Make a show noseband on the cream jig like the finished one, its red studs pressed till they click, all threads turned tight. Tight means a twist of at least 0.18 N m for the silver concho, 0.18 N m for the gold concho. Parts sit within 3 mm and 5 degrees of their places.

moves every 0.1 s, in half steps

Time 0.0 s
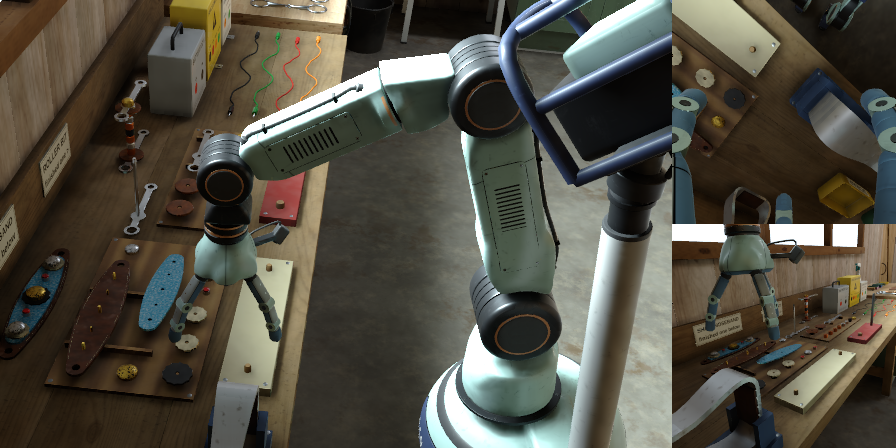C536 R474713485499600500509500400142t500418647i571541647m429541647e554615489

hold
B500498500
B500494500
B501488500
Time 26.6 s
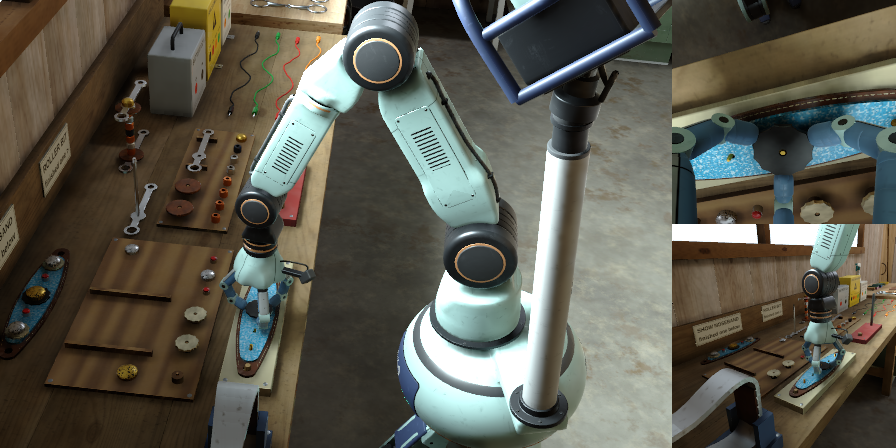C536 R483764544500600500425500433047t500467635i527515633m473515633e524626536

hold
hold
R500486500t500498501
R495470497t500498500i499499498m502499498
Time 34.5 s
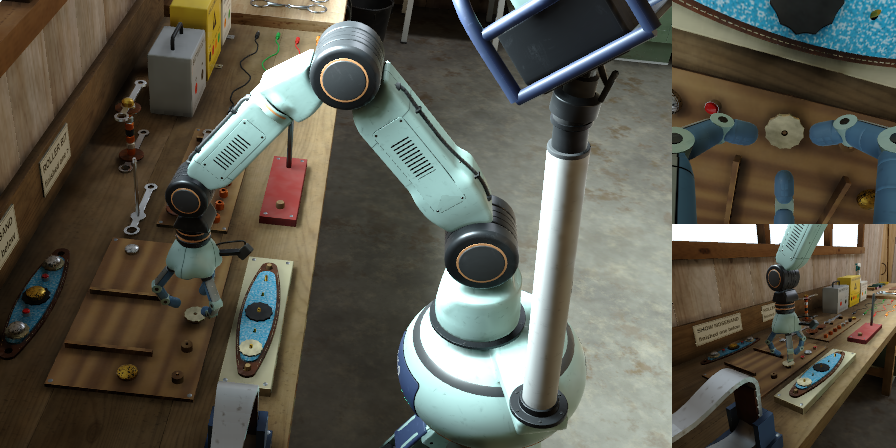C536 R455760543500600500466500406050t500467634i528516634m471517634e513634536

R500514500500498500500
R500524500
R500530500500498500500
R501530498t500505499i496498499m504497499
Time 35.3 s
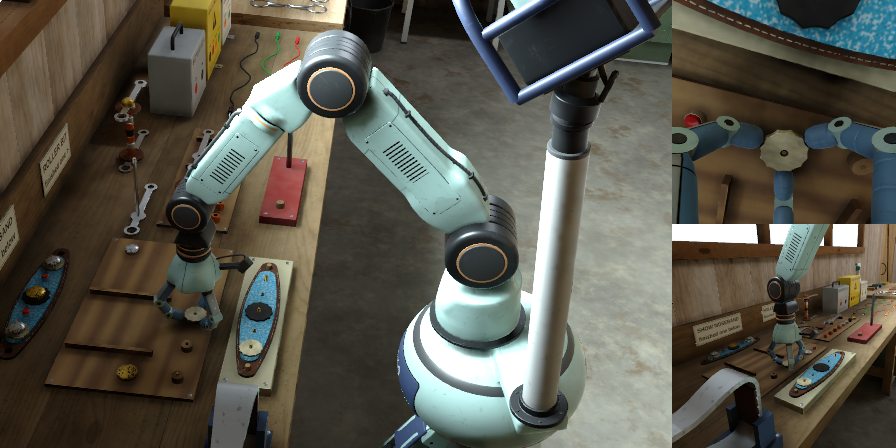C536 R455768542500600500468500405039t500472633i524513633m476514633e509638536

R500500500t500496501i496498500m505497500
Rt500502499i499500500m501500499
Rt500505498i497499498m503499497
Rt500508497i494497497m506497496
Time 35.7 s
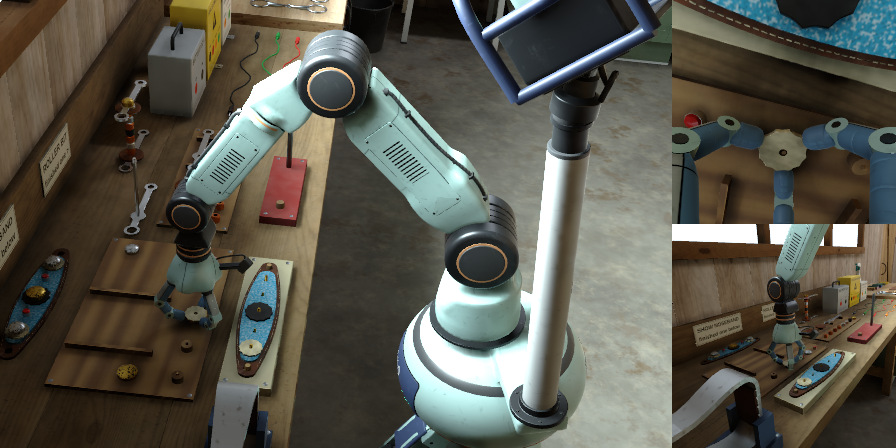C536 R455768542500600500468500405036t500473632i522513632m477513632e509638536

Rt500507497i493496496m508496496
R500486500t500505498i494496497m506496497
R502468501t500503499i495497498m505497498
R514448515
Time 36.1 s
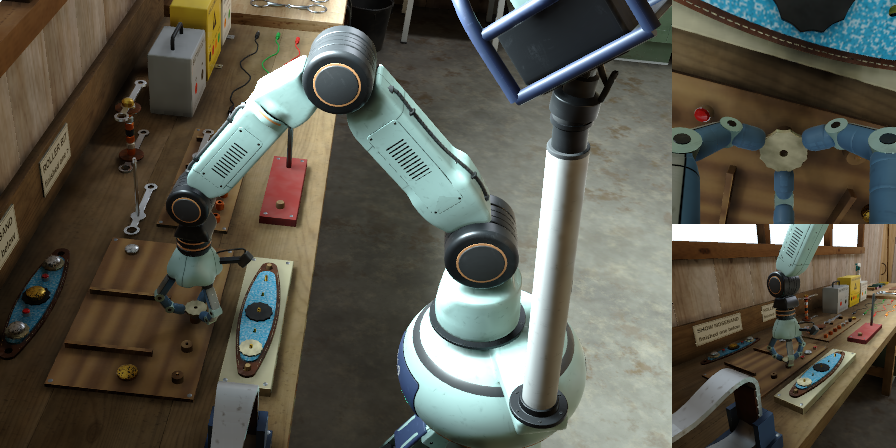C536 R455763543500600500468500405035t500474632i522513632m478513632e511636536

R532434531
R558448554
R577476571
R583496578500498500500
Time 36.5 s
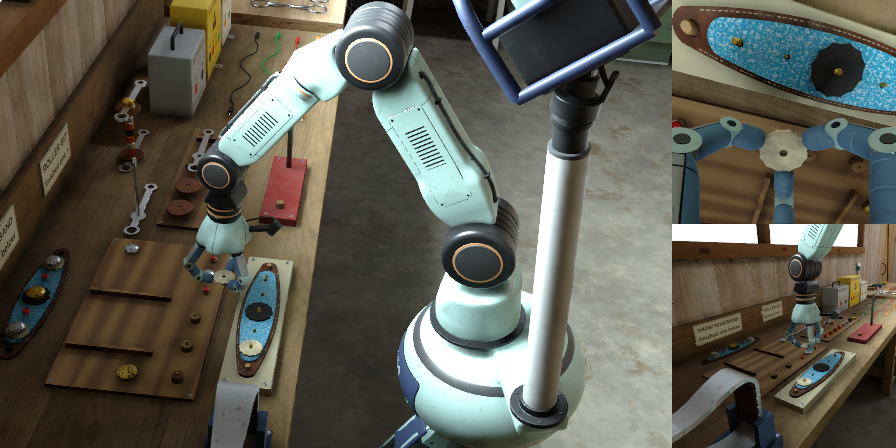C536 R469754556499600500468499405035t500474633i522513632m478513632e522627539

R574506572t500504498i494497497m506497497
R557510555t500505498i493497497
R537512535i493496496m507496496
R519510518t500504498i494497497m506497497
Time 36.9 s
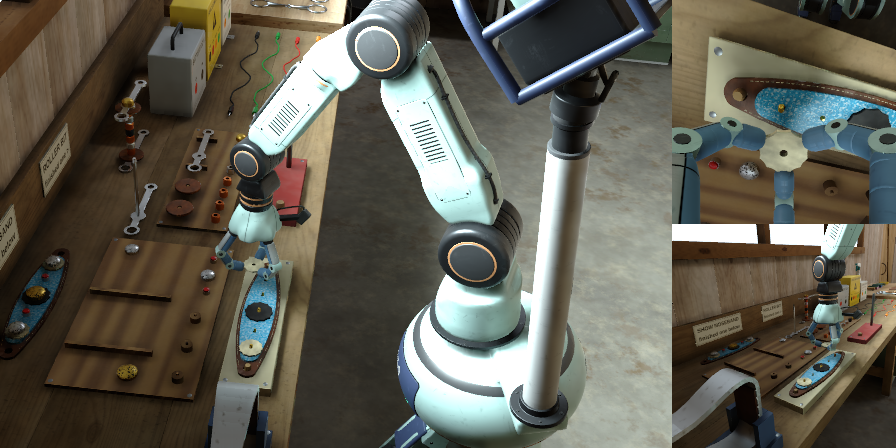C536 R480757566499600500469499405035t500474632i522513632m478513632e527625544

R506504506i495497498m505498498
Rt500503498i495498498
R500500500501500498500
R500500500
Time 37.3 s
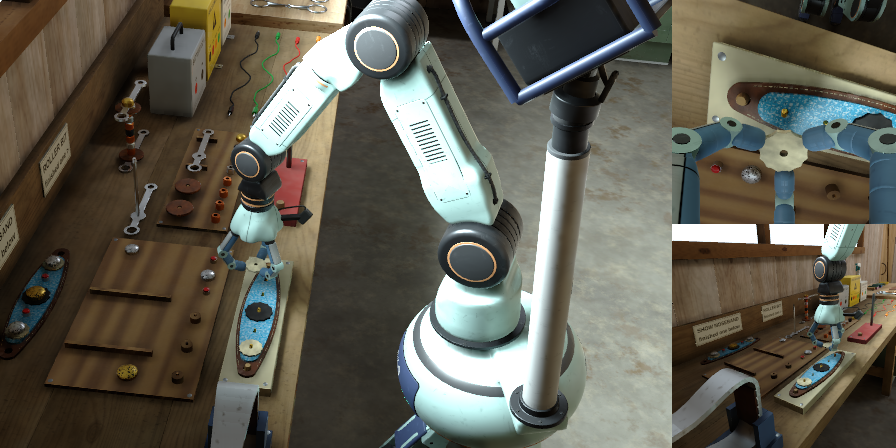C536 R480757567500600500469500405035t500474632i522513632m478513632e527625544

hold
hold
R509504501
R518510502
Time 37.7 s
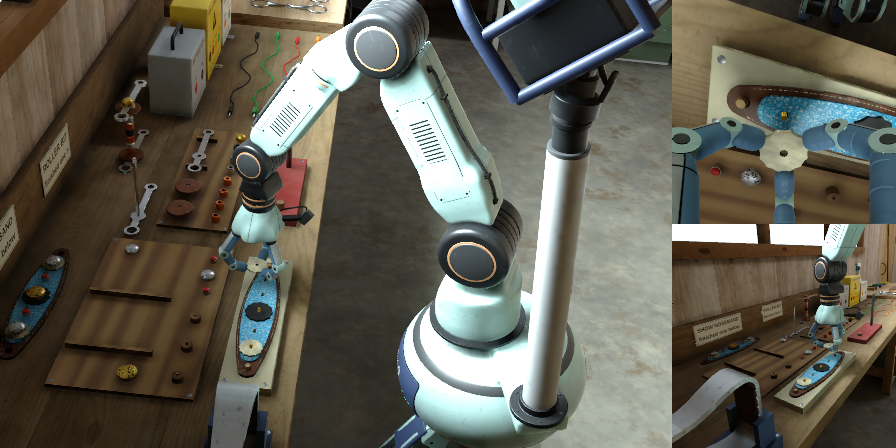C536 R481757567500600500469500405035t500474632i522513632m478513632e527625544

R523518506
R523524506500498500500
R515524503
R506518502
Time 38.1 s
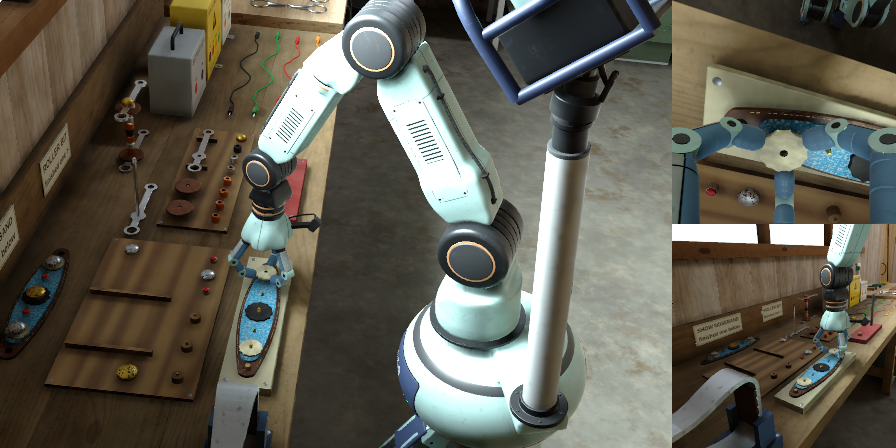C536 R485762568500600500470500405035t500474632i522513632m478513632e526626546

R502514501
R500512500
R500508500
R500504500
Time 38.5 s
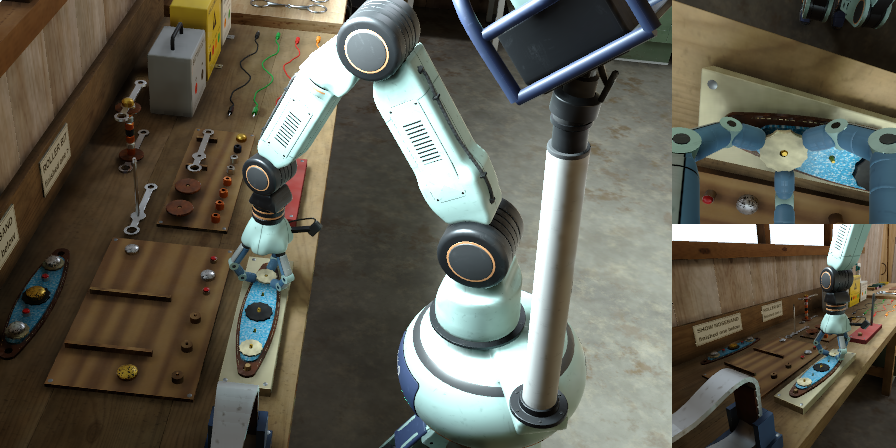C536 R485764568500600500470500405035t500474632i522513632m478513632e524627547

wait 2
R500498500t500503499m504498498
Rt500501499i498499499m502499499
R500498500t500499500i501500500m499500500
Rt500497500i503501500m498501500
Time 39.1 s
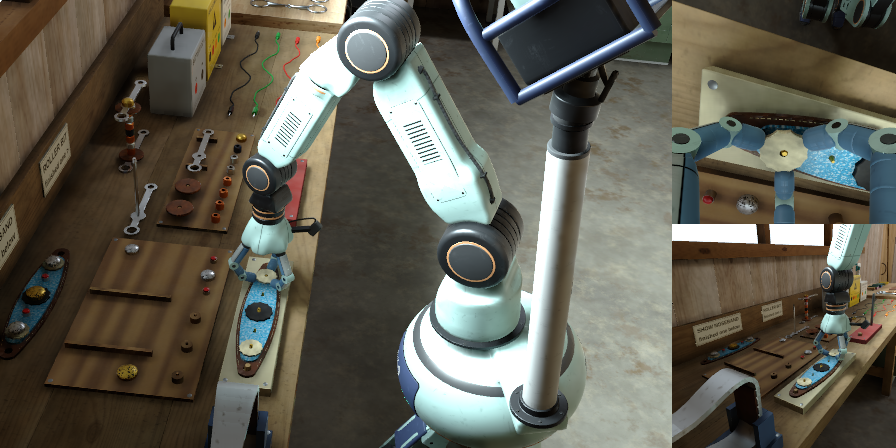C536 R485764568500600500470500405037t500473632i522513632m477514632e524627547

Rt500495500i504502500m496502500
Ri503502500m497502500
Ri503502500
R500496500m498501500
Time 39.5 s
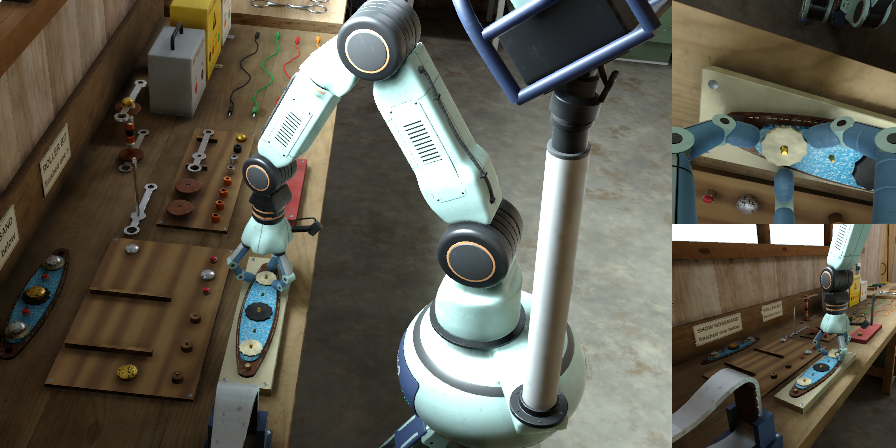C536 R485764568500600500470500405045t500469632i526515633m474515633e524627547

R500484500
R492472504500502500500t500507501i493495500m507495500
R467468521500506500500t500511501i490494500m510494500
R443474538500508500500
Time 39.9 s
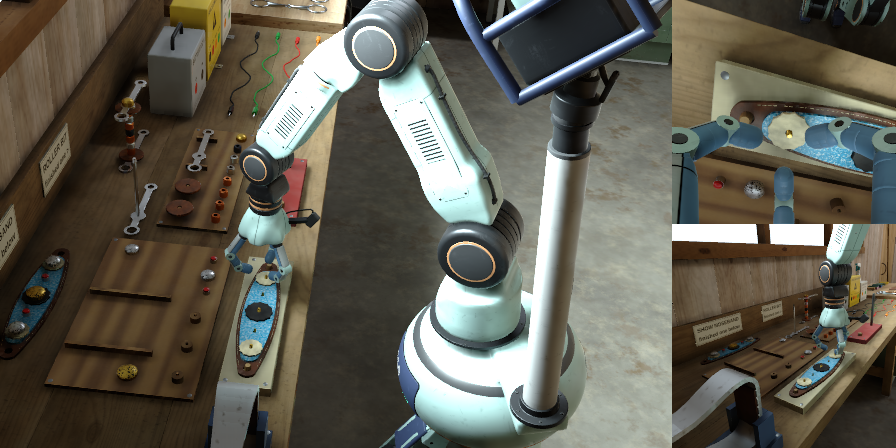C536 R482759570500600500468500405036t500474633i522513633m478513633e526626546

R424488552500510500500t500504500i495497500m505497500
R413500557500512500500i499500500m501500500
R421510553500514500500t500500498i497498498m503498498
R434516545499514502500t500499500i499500500m501500500
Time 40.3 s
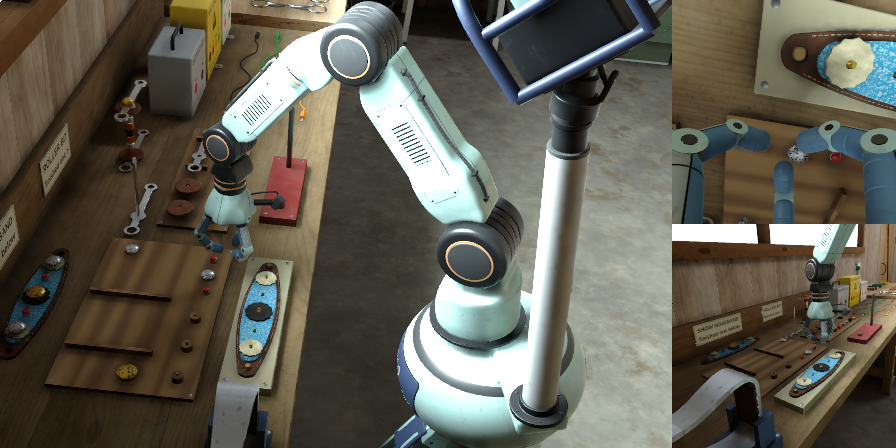C536 R465758581501600500459500409025t500478633i518510632m482510632e517634552

R455518530501512503500t500501499i497498498m503498498
R474518516502508501500t500500501i500500501m500500501
R488510507502504501500t500502501i501500501m499501501
hold
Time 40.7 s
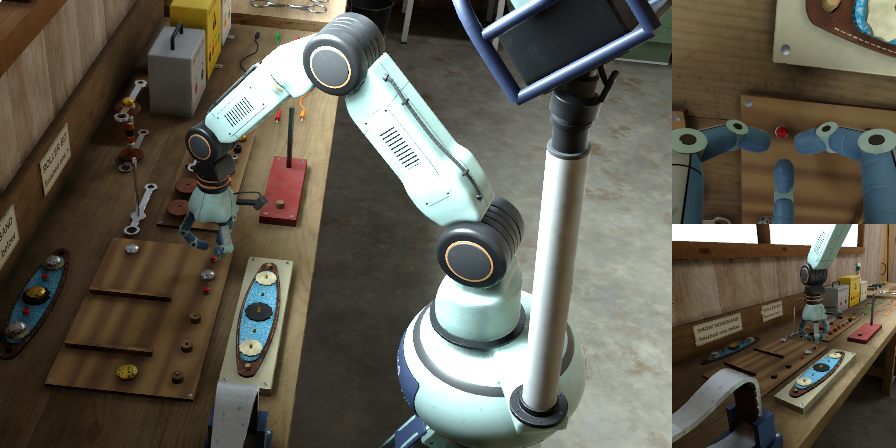C536 R458761586500600500453500412023t500479633i516509632m484509632e512639556

Rt500501500
hold
R500502500
R500512500
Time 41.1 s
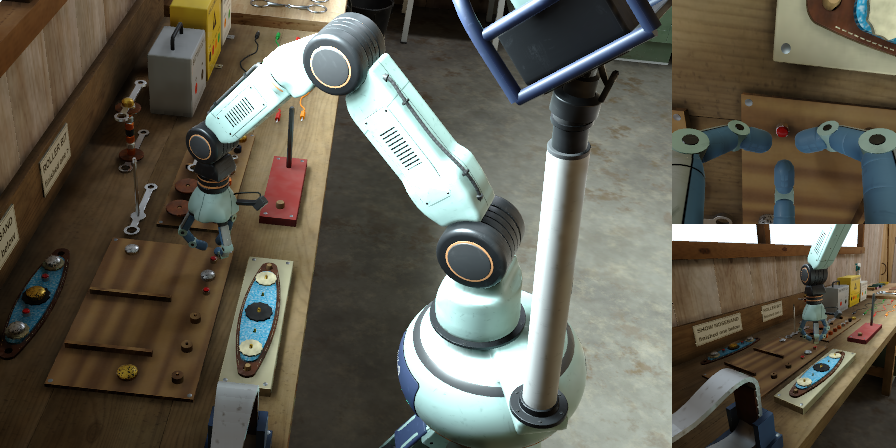C536 R458761586500600500453500412024t500480633i517509633m483510633e512639556

R500522500
R500528500
R499530502t500505500i495498500m504497500
R499524502
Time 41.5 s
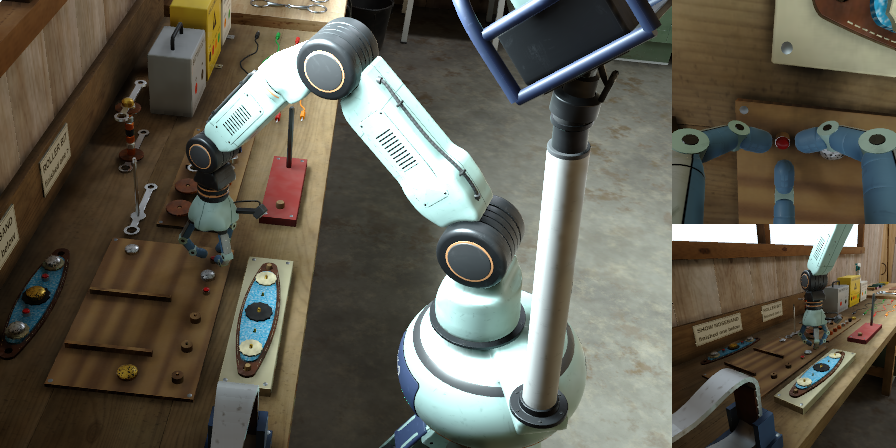C536 R458767586500600500453500412023t500481633i517509633m483510633e510642557

R500516500t500505500i495498500m505497500
Rt500504500i495497500m505497500
Rt500504500i496497500m505497500
Rt500504500i495497500m505497500
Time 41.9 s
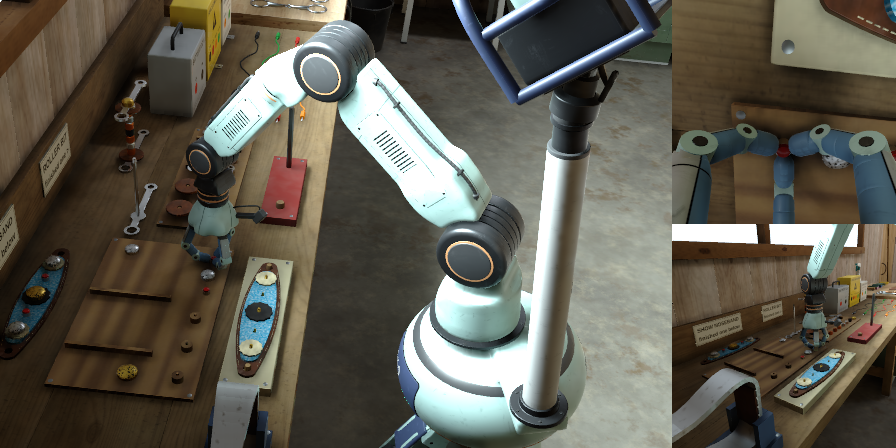C536 R458769586500600500453500412010t500486633i511507633m488507633e509643557

Rt500500499i498499498m502499498
Rt500502497i495497495m505497495
Rt500504496i493496493m507496493
R500498500t500503498i496498497m504498497
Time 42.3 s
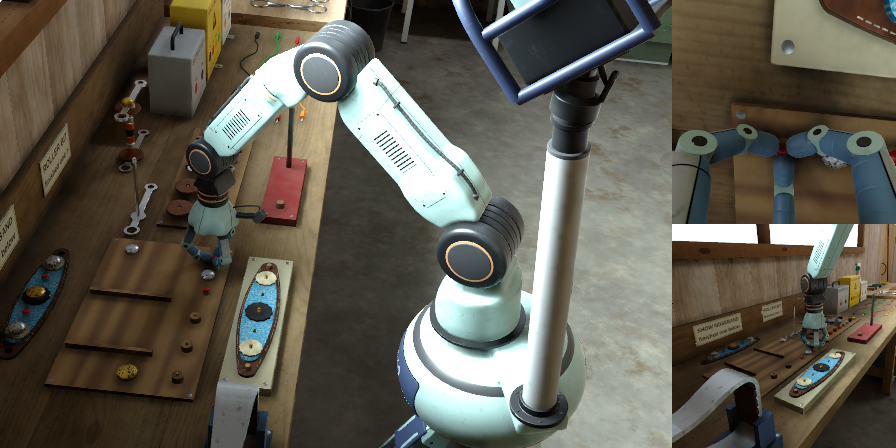C536 R458769586500600500453500412008t500486632i510506632m490506632e509643557

R500484500m503498498
R501466498
R504446493500502500500t500503498m503497497
R513434480500504500500i495498497m504497497
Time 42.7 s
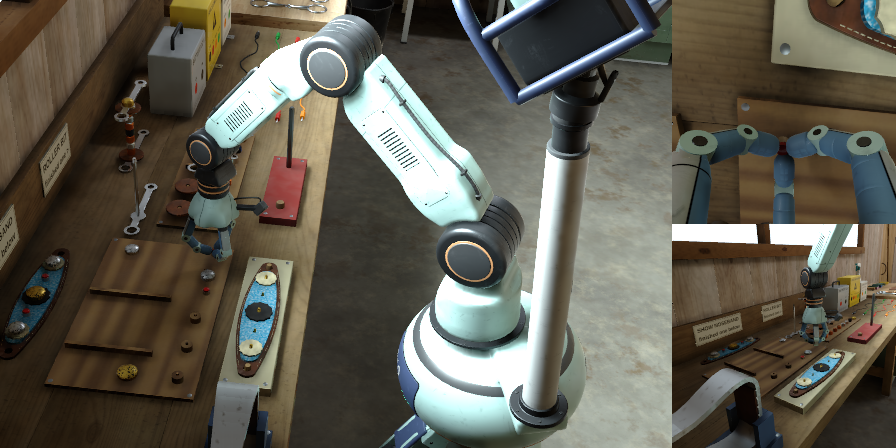C536 R458762585500600500453500412008t500487632i510506632m490506632e512639555

R534444453500506500500
R550464430500506500500t500504497i494497496m505496496
R558484418498506499500
R560496418498506499500
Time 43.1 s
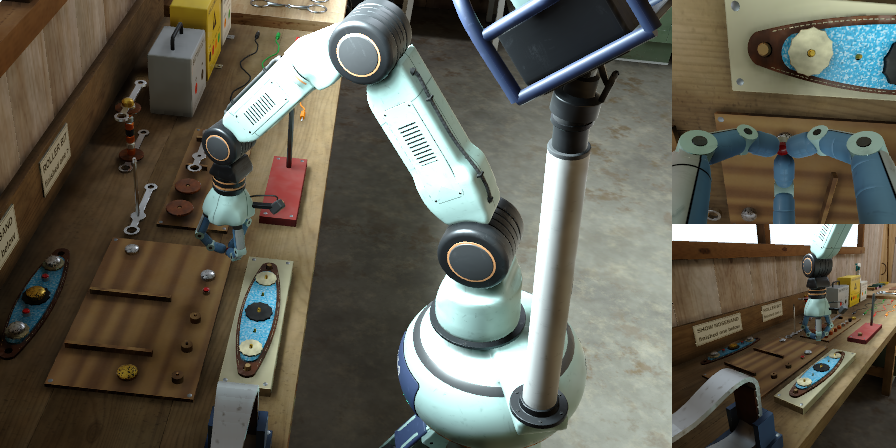C536 R468754572499600500449500414008t500487632i510506632m490506632e522628546

R554504428499506497500
R544508438499506497500
R529512457498506499500
R518510473
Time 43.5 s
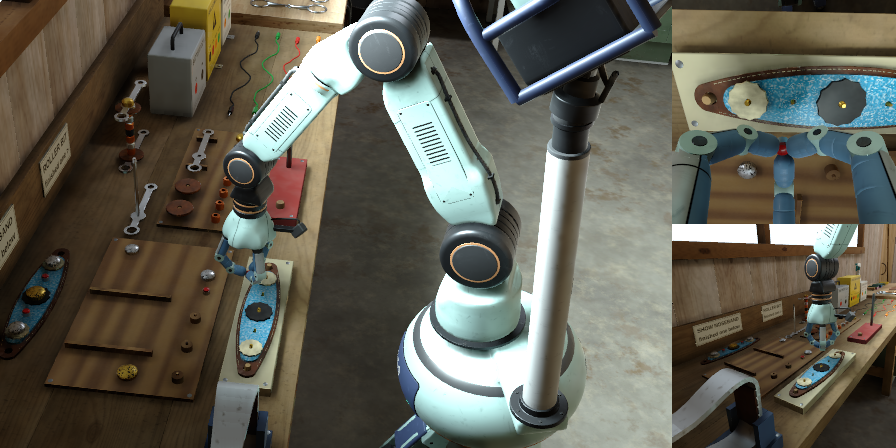C536 R478755558500600500445500416008t500487632i510506632m490506632e528624540

R509506490500502500500
hold
hold
R508504498498500499500
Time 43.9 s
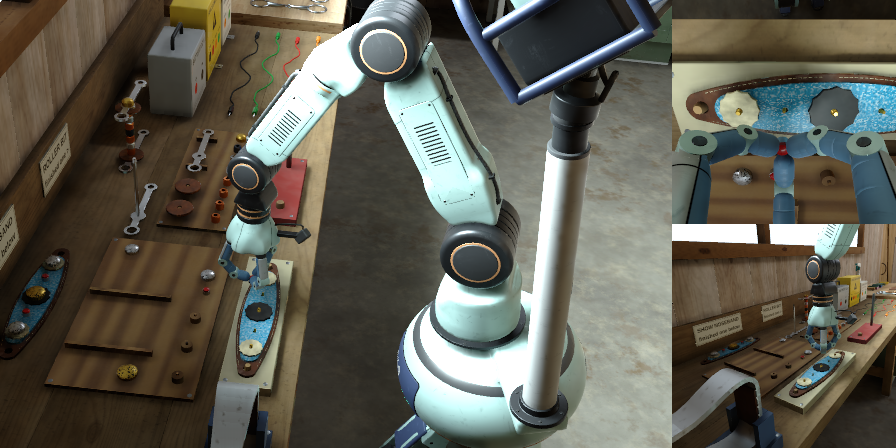C536 R479756557500600500444500417008t500487632i510506632m490506632e528624540

R521510497
R526516498
R522522496
R514522497
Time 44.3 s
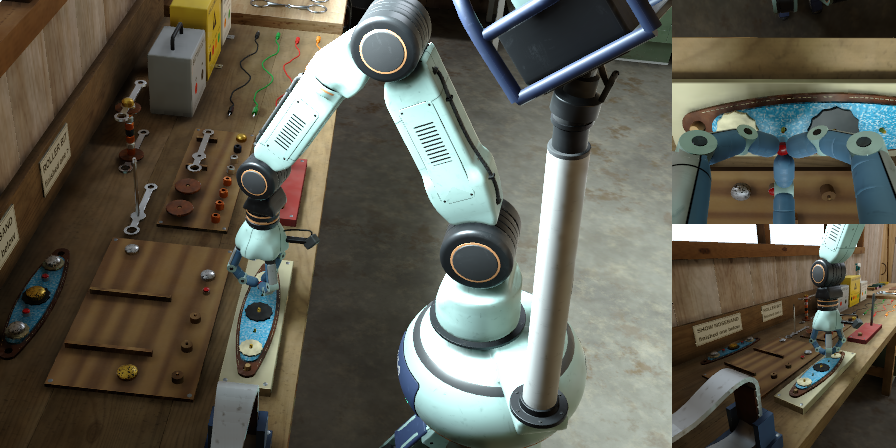C536 R484759556500600500444500417008t500487632i510506632m490506632e528624540

R504516501
R500514500
R500512500
R500508500t500505497m504495496
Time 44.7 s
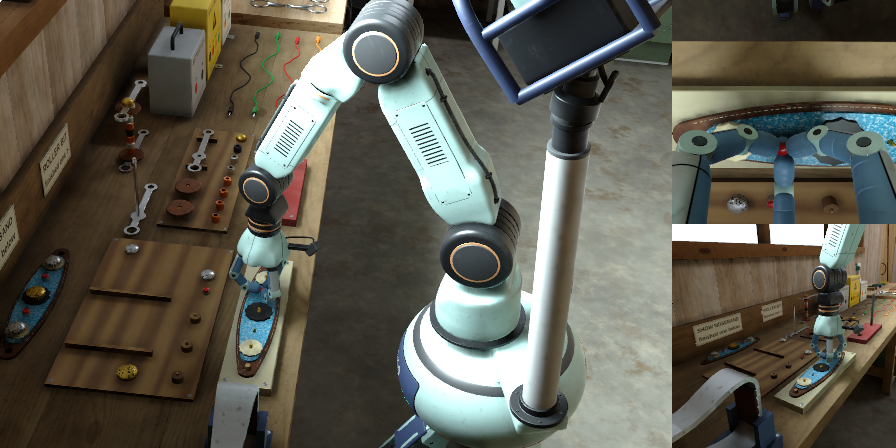C536 R484763556500600500444500417008t500487632i510506632m490506632e525626541

hold
hold
R500504500t500507495i491494493m508493493
R500508500t500509494i489493491m510492492
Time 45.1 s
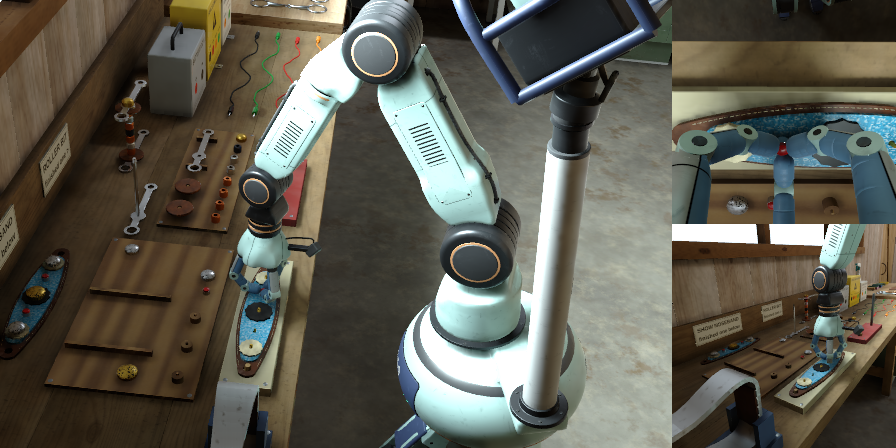C536 R484763556500600500444500417008t500487632i510506632m490506632e525626541

R500512500
R500516500m510491492
R500518500
R500522500i488493491m512493491
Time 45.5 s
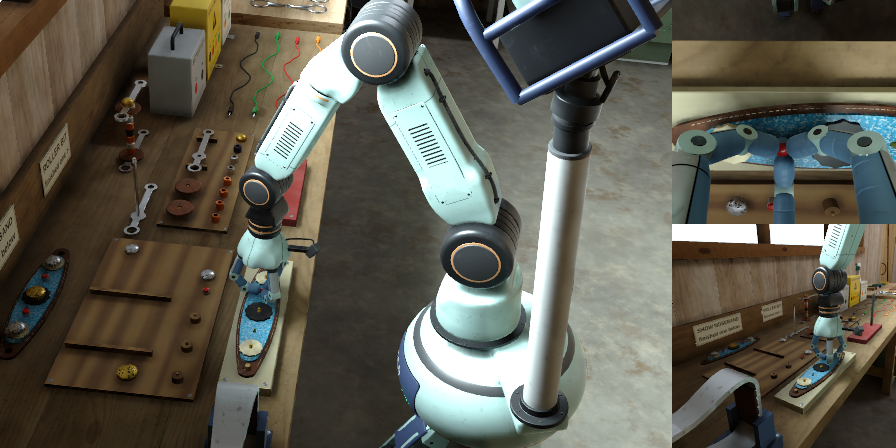C536 R484764556500600500444500417008t500486631i510505631m490506631e525626541

hold
hold
R500508500
R500500500t500507497i491495494m509494494
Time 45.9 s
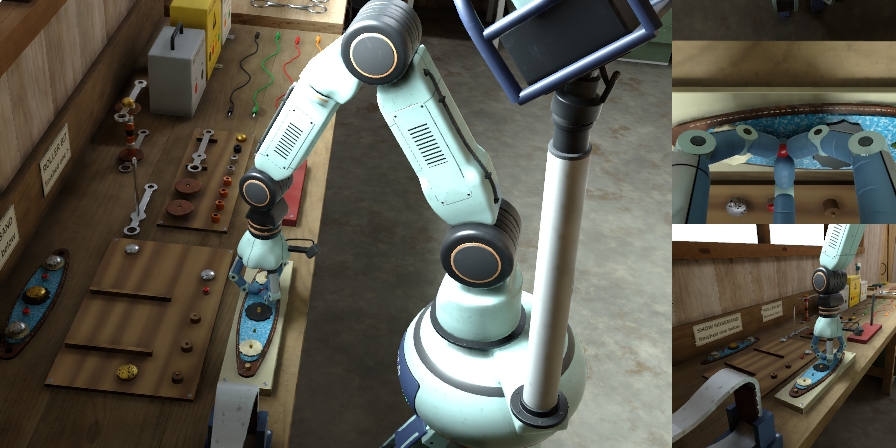C536 R484764556500600500444500417008t500487631i510506631m490506631e525626541

R500498500t500502499i497498498m503498498
R500498500t500499499i501500499m499500499
Rt500496499i503502499m497502499
hold
Ri504503501m496502501
